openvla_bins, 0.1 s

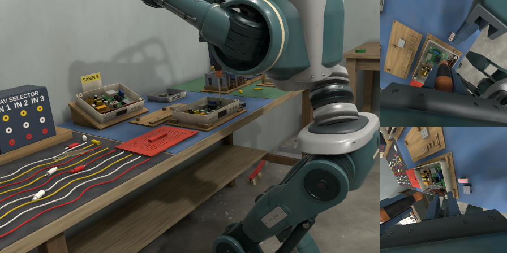R 157 -195 1371, -34 90 -26, 52 41 75, 20. L 98 -228 1291, 9 95 30, 92 3 -39, 29. Base. Camera 376, -8 -95 -31

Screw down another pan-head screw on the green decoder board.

128 128 128 128 128 128 46 127 128 128 123 85 114 0 128 128 128
